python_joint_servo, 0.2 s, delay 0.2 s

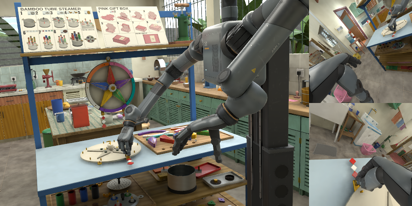R joints 29 64 -73 70 -39 29 85, 500 -306 867, -1 0 -100, 54 84 -1, 0, tips 16 44 122, 24 50 125, 6 44 121, -14 43 56. L joints 48 135 -96 134 -160 -18 -122, 302 367 1083, 17 -10 -98, -86 47 -20, 96, tips 17 13 122, 29 -106 123, 6 -107 125, -18 -107 121. Torso joints 850. Base. Camera 505 1132 1381, -11 -98 -18, -99 12 -7
right.servo_j([0.510, 1.125, -1.278, 1.216, -0.678, 0.513, 1.484])
right.gripper.move(0.000)
right.move_thumb(0.016, 0.044, 0.122)
right.move_index(0.024, 0.050, 0.125)
right.move_middle(0.006, 0.044, 0.121)
right.move_ring(-0.014, 0.043, 0.056)
left.servo_j([0.838, 2.355, -1.683, 2.347, -2.788, -0.306, -2.136])
left.gripper.move(0.096)
left.move_thumb(0.017, 0.013, 0.122)
left.move_index(0.029, -0.106, 0.123)
left.move_middle(0.006, -0.107, 0.125)
left.move_ring(-0.018, -0.107, 0.121)
torso.move(0.850)
base.move(0.000, 0.000, 0.000)

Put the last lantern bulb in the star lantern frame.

right.servo_j([0.531, 1.169, -1.288, 1.268, -0.694, 0.511, 1.524])
right.move_thumb(0.022, 0.077, 0.103)
right.move_index(0.023, 0.032, 0.114)
right.move_middle(0.006, 0.034, 0.114)
right.move_ring(-0.013, 0.043, 0.056)
left.servo_j([0.840, 2.351, -1.684, 2.345, -2.787, -0.303, -2.137])
